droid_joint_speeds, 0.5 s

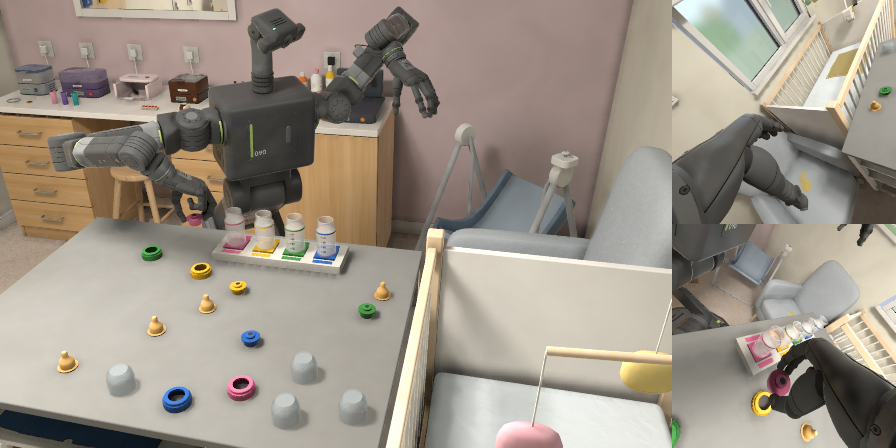R joints 75 90 -52 121 125 -78 -51, 335 -305 151, 0 0 -100, 12 99 0, 37, tips 15 20 125, 24 72 125, 7 71 125, -10 40 63, -22 40 57. L joints 19 129 27 126 102 -67 63, 400 287 347, 17 4 -98, -96 -20 -18, 96, tips 15 12 123, 21 -106 124, 4 -106 125, -13 -107 122, -28 -104 102. Torso joints 186. Base. Camera 1711 -570 848, -79 38 -47, 44 90 -2

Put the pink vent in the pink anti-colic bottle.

[0.37, -0.30, -0.17, 0.35, -0.17, 0.13, 0.66, 0.77, 0.000, 0.000, 0.000, 0.000, 0.000, 0.000, 0.000, 0.000, 0.000, 0.000, 0.000, 0.000, 0.000, 0.000, 0.000, 0.01, 0.00, 0.00, 0.00, 0.01, -0.01, -0.01, 0.00, 0.000, 0.000, 0.000, 0.000, 0.000, 0.000, 0.000, 0.000, 0.000, 0.000, 0.000, 0.000, 0.000, 0.000, 0.000, -0.002, 0.000, 0.000, 0.000]
